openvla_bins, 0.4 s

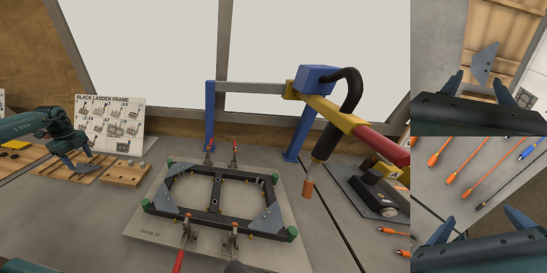R 517 340 191, 0 84 55, 76 36 -55, 110. L -526 102 579, 0 84 54, 19 -53 83, 68. Base. Camera 462, 0 -84 -54

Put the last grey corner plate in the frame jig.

128 128 128 128 128 128 255 122 130 132 128 128 128 157 128 128 128
